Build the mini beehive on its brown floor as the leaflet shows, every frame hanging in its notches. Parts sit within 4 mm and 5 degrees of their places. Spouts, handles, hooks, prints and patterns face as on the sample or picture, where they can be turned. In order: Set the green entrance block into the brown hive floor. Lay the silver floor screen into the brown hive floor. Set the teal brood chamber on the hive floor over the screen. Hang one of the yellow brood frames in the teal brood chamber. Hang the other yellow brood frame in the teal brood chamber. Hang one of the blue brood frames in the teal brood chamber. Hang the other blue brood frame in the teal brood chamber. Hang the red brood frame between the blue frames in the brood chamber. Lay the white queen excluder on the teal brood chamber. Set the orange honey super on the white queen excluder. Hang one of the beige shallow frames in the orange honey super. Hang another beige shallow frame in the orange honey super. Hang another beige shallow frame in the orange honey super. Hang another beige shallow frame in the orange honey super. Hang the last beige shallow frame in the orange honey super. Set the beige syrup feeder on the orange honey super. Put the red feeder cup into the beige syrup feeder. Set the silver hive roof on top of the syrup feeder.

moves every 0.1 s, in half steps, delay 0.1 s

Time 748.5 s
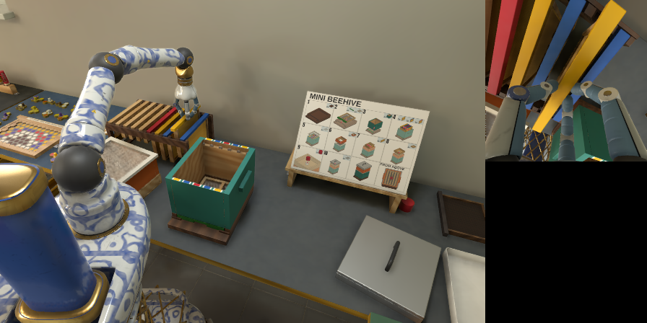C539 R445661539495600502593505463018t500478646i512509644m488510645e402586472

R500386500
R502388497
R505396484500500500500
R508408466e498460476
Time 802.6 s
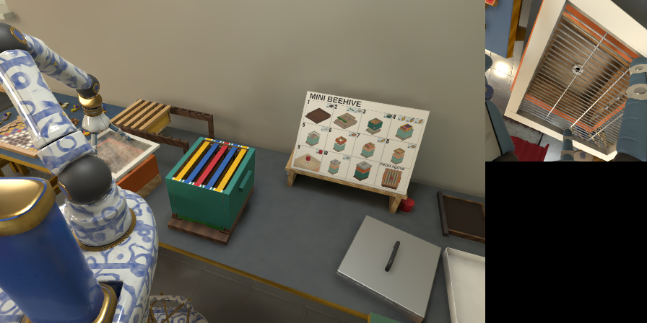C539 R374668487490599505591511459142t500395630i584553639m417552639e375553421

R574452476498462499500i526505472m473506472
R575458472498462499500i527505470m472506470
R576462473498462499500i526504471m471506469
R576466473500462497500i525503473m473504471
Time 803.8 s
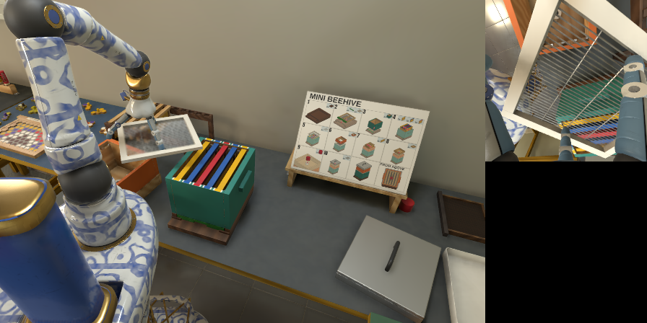C539 R421648468488599496591512539142t500395630i583547641m417547641e404539409

R583492468500462497500i523503474m478504474
R581496469500462497500i522504474m478504474
R583498470500462497500i522504474m478504474
R583502468500462497500i522504474m478504474
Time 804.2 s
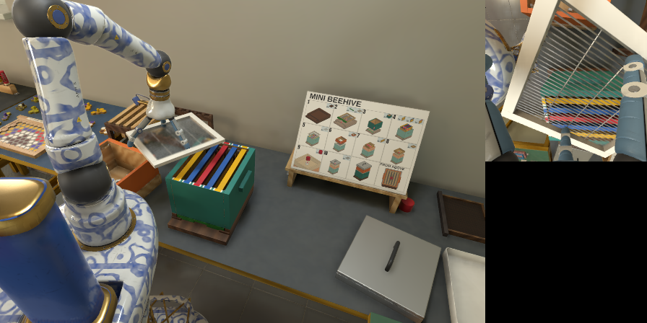C539 R438646461490599493577512563142t500395630i583547641m417547641e408539409

R583504468500462497500i522504474m478504474
R581506469501462498500i522505474m478505474
R581510469501462498500i522505474m478505474
R579518470500464497500i522505474m478505474
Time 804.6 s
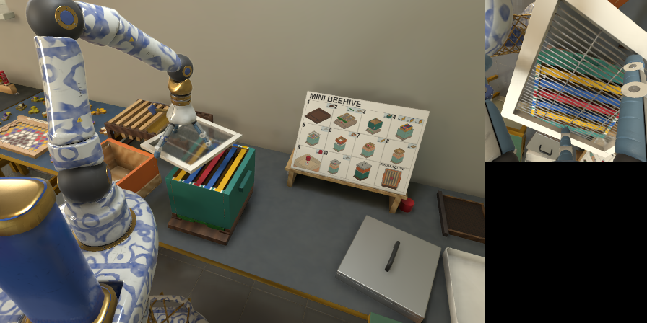C539 R456647454492599492556511582142t500395630i583547641m417547641e412540412

R573526470500466497500i522505474m478505474
R554532479500478497500i522505474m478505474
R533534487501490498500i522505474m479505474
R514522495i522505474m479505474
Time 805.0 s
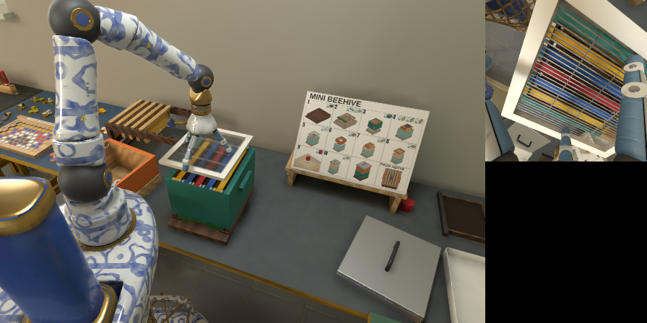C539 R471653448495599490535511593142t500395630i583547641m417547641e418543420

Ri521505474m479505474
R500498500i521505474m479505474
Ri521505474m479505474
Ri521505475m479504475
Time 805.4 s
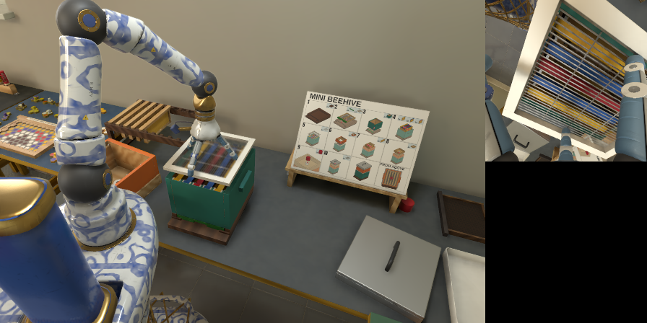C539 R473656447495599490534511593142t500395630i583548641m417548641e419544422

R500498500500500500500i521505475m479504475
Ri521504475m479504475
Ri521504475m479504475
Ri521504475m479504475
Ri521504475m479504475
Ri521504475m479504475
Ri521504475m479504475
Ri521504475m479504475
Ri521504475m479504475
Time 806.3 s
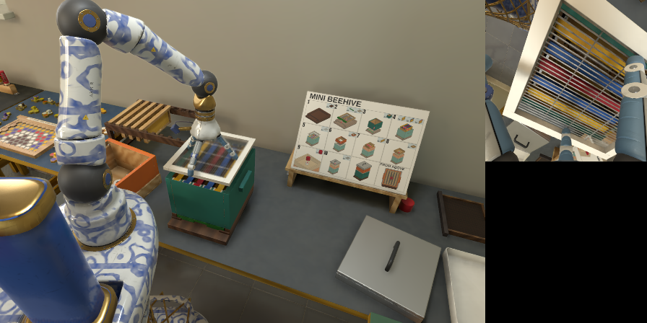C539 R473656447495599490534511593142t500395630i583548641m417548641e419544422

Ri521504475m479504475
Ri521504475m479504475
Ri521504475m479504475
Ri521504475m479504475
Ri521504475m479504475
Ri521504475m479504475
Ri522504475m479504475
Ri522504475m479504475
Ri522504475m479504475
Ri522504475m479504475
Ri522504475m478504475
Ri522504475m478504475
R497498500i522504475m478504475
R496504502i522504475m479504475
R499512502i522504475m478504475
R500520500i522504475m478504475
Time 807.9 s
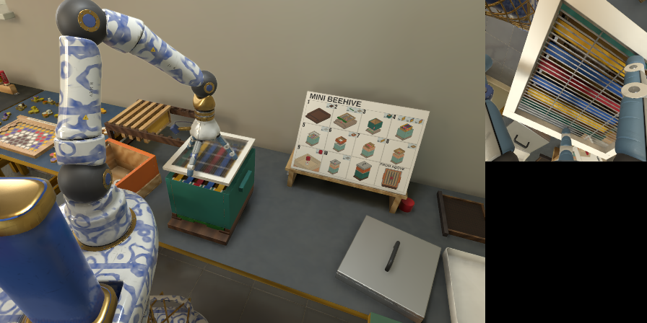C539 R472656448495599490534511593142t500395630i583548641m417548641e419544422

R501524498i522504475m478504475
R500524500i522504475m478504475e500512520
R500522500i522504475m478504475
R500518500i522504475m478504475
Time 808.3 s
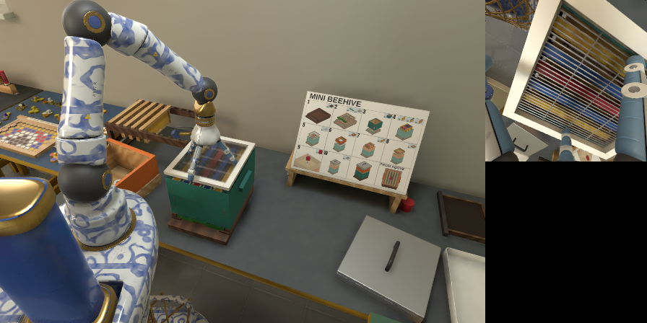C539 R472661448495599490534511593142t500395630i583548641m417548641e420547426

R500510500i522504475m478504475
Rt500507506i502497496m498497496
Rt500513510i498498499m502498499
R500496500i497498499m503498499
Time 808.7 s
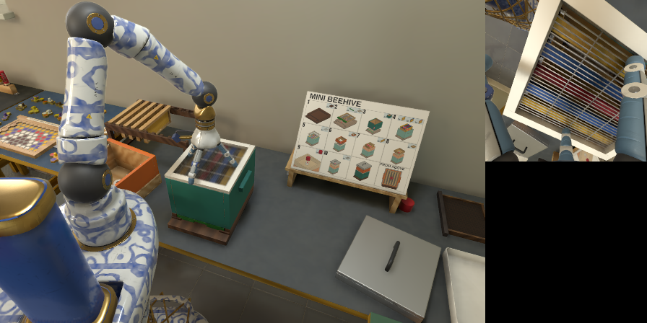C539 R472664448496599490534511593142t500396631i583548641m416548640e420548428

R500492500m504500500
R500486500i498500501m502500501
R500480500
R501476498
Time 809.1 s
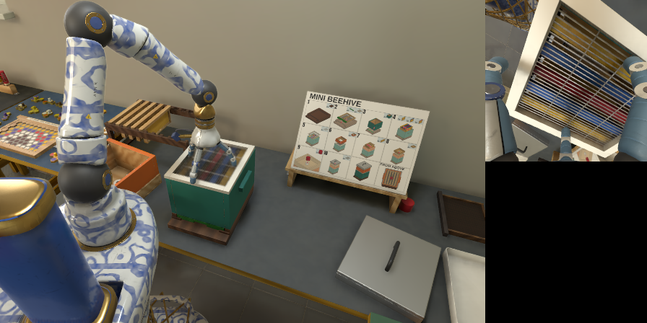C539 R472662448496599490534511593142t500408640i580546640m420546640e419547426

R501476498
R500480500
hold
hold
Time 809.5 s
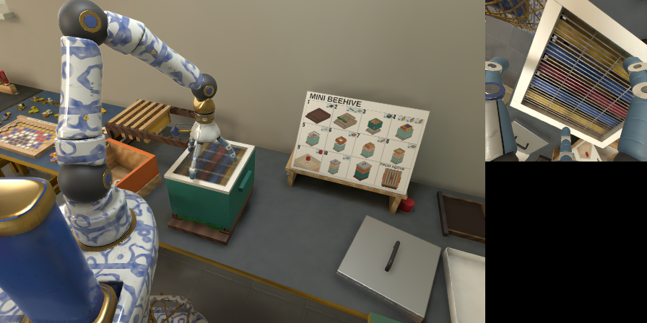C539 R472658448495599490534511593142t500408640i580546641m420546640e419545423

R500500500
hold
R496492502t500504503i496498503m504498503
R486478505500502500500t500510506i491495506m509495506
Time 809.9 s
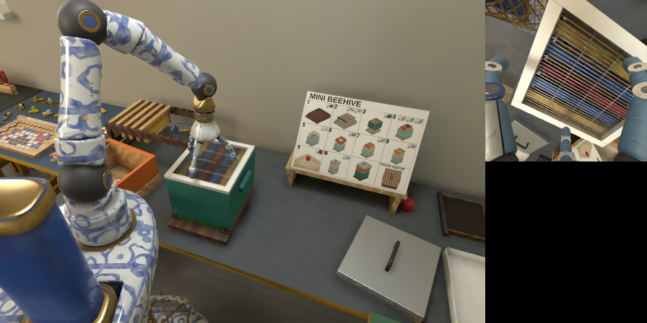C539 R472657448495599490534511593142t500408641i580546641m420546640e419545423

R463468512t500511506i490495506m510495506
R430468522501502498500t500511504i490494504m510495504
R406478531503504500500t500508501i491495502m509495502
R394490533503504500500i490494500m510494500
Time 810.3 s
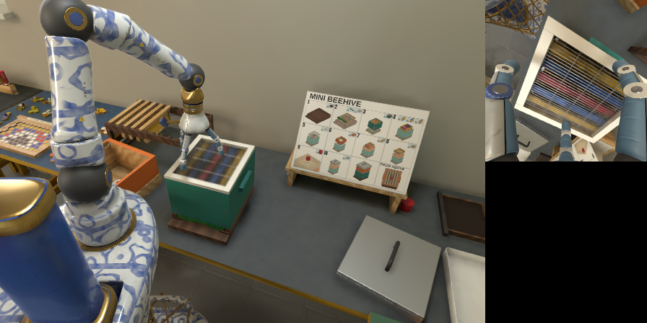C539 R459651452496600491536509593140t500422647i567539647m432539647e413541413

R391500530503504500500t500503500i490494500m510494500
R388508528503506500500t500504500i491495500m510494500
R387514522t500509500i490494500m510494500
R387520519503504502500t500510500i490494500m510494500
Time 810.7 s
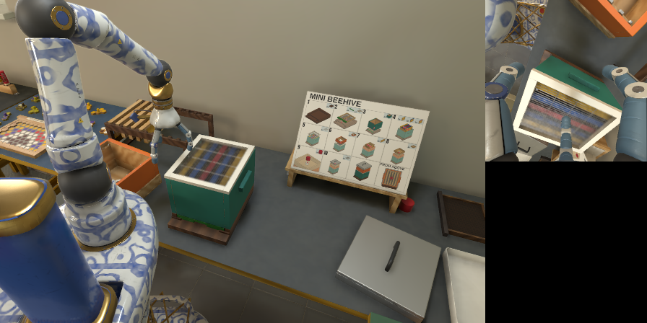C539 R438652458497600493539507592121t500426647i557533647m443533647e409539408

R388524515504504501500t500509500i490495500m510494500
R389526511504506501500t500508500i490495500m510494500
R388530508t500508500i490494500m510494500
R388532505502504501500t500509500i490494500m510494500e455508513
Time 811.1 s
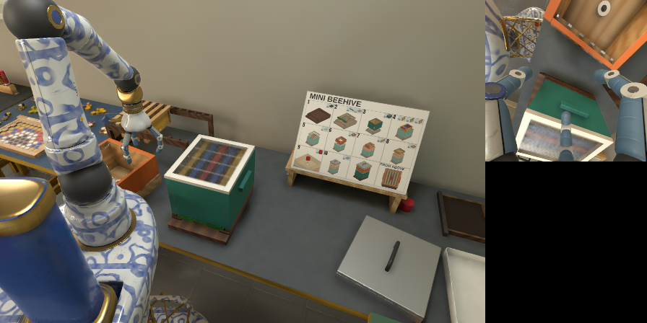C539 R412658461498600495542505590091t500440647i544526647m456525647e403539407

R388532505503506500500t500509500i491494500m509495500
R389532503504506501500t500510500i496497500m504498500
R390534502504504501500t500509500i497498500m503498500
R390538502503504500500t500510500m502499500
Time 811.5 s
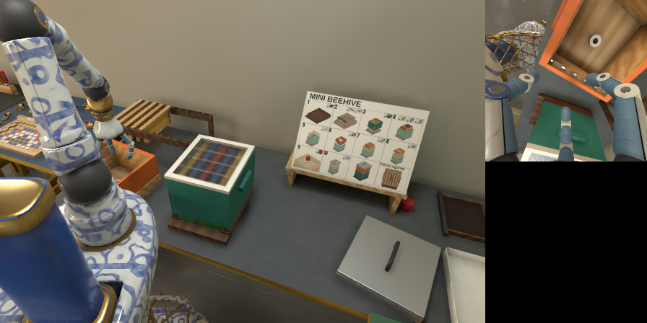C539 R391664462499600497546503589073t500450647i536521647m463521647e394541409

R392544503503504500500t500502499i495497499m504498499
R396550504504504501500t500510498i484491496m516491496
R416552501503504502500t500504500i499500500m501500500
R447548500t500508499i495497499m505497499
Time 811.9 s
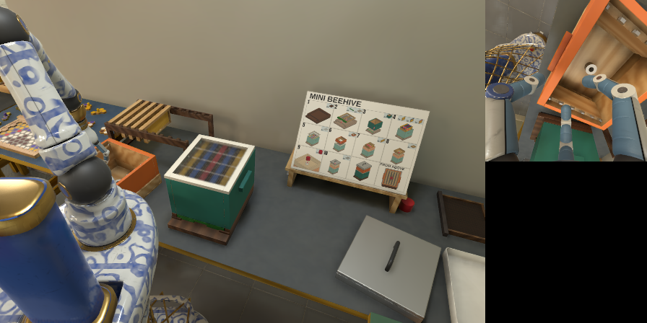C539 R369673463501600499548500588054t500459646i528516645m472516645e381547413

R474534501t500500501i508505502m492504502
R492516501
R499504502
hold
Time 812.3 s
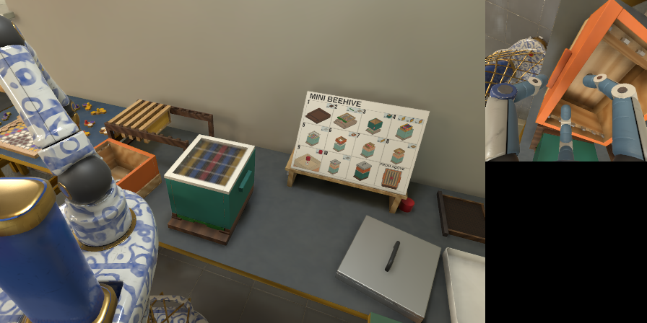C539 R364679463500600500549500587061t500461647i533519647m467519647e374551417

Rm499501500
R500504500
R501512498
R501522498501498498500
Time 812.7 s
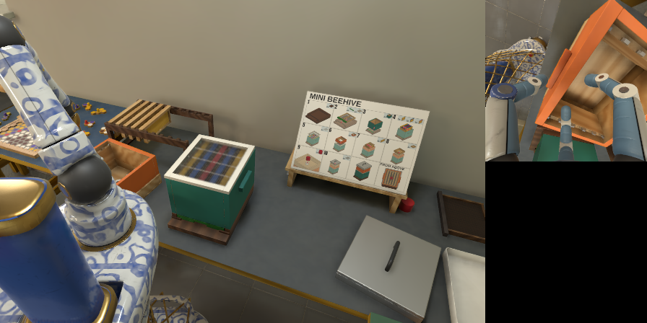C539 R364681463500600500549500587063t500460647i534520647m465520647e374551417

R503530500
R502540501500500500500
R500550500
R500556500
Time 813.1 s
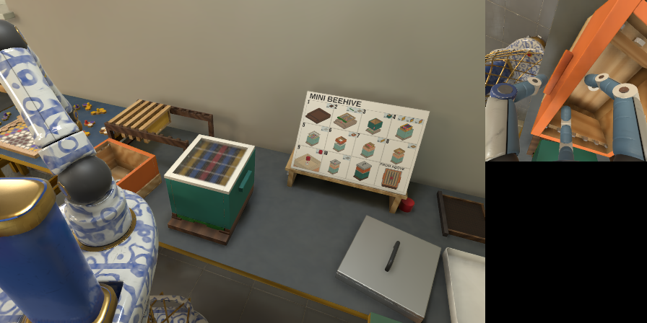C539 R365687463500600500548500587064t500460647i535520647m465520647e372554421

R500558500
R500552500t500505500i495497500m505497500
R500540500504500498500t500511500i490494500m509495500
R501526498508500496500t500512500i489494500m511494500
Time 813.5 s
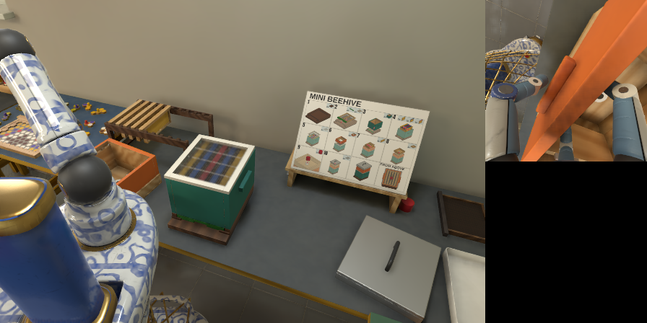C539 R365700463501600501548499588055t500465647i531518647m469518647e368563430

R501518498509500494500t500503499i496498499m504498499
R500516500509500494500t500508496i489493494m511494495
R500516500508500496500t500511494i485491491m515491492
R500510500507500498500t500522492i475485487m525486488
